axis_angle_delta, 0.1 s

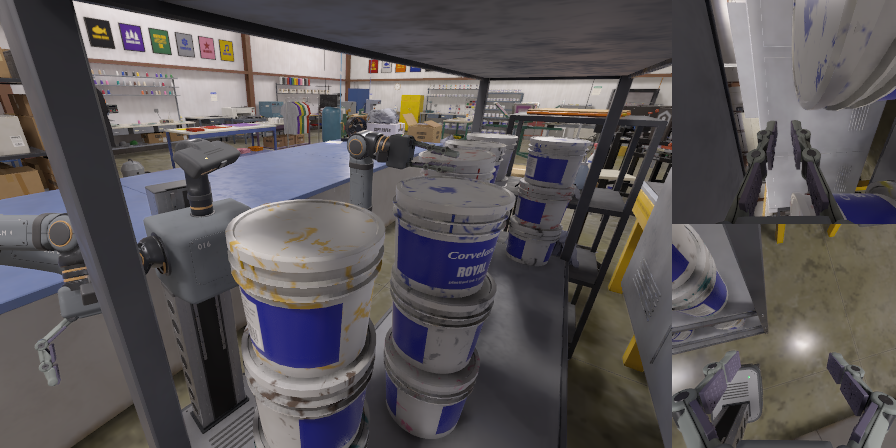R 385 -331 1135, 43 -16 -89, -11 -99 12, 106. L 614 352 1422, 98 18 -7, -6 -2 -100, 18. Camera 922 -334 1557, -64 66 -39, 72 70 1

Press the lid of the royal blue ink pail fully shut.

right position: 0.1 0.0 -0.1; rotation: -0.92 -0.21 -0.34 0.1
left position: 0.1 0.0 -2.5; rotation: 0.25 -0.97 0.00 3.1
